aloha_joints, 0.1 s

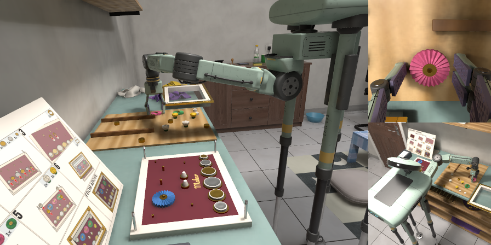R joints -9 104 94 83 -105 -88 17, 713 -315 27, 0 0 -100, 100 -1 0, 65. Torso joints 571. Base. Camera 661 844 383, -7 -93 -35, -99 10 -5
[-0.160, 1.821, 1.638, 1.451, -1.828, -1.534, 0.301, 0.54, 0.571, 0.000, 0.000, 0.000]

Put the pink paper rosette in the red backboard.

[-0.160, 1.821, 1.638, 1.451, -1.828, -1.534, 0.301, 0.38, 0.572, 0.000, 0.000, 0.000]
